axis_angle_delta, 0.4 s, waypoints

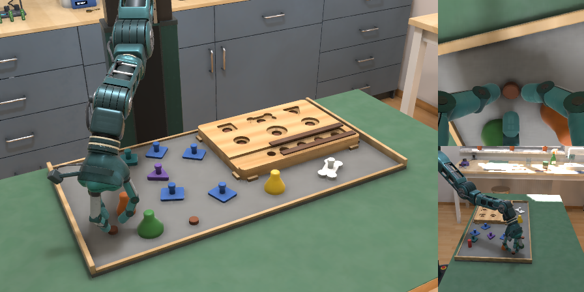R 632 -229 46, 0 0 -100, -82 57 0, 28, tips 0 -22 152, 19 11 152, -19 11 152. Base. Camera 1495 -284 699, -82 28 -50, 33 94 -2

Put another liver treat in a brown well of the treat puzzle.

position: 0.1 0.1 -2.1; rotation: -0.70 -0.71 0.03 0.1; gripper: 2.7; thumb: 0.0 0.0 0.0; index: 0.0 0.0 0.0; middle: 0.1 0.0 0.0
base: 0.0 0.0 0.0
